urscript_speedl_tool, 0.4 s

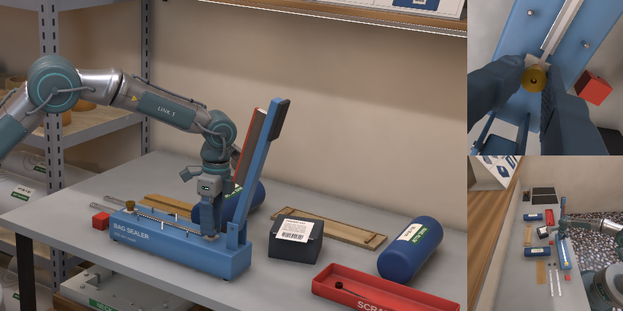R -15 760 1572, -1 100 0, 35 0 94, 22. Base. Camera 854, 1 34 94, 100 -4 0

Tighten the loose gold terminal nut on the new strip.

speedl(in_tool([-0.017, -0.007, 0.000, 0.00, -0.01, 1.68]), a=5)
rq_move(255)
set_base([0.000, 0.000, 0.000])
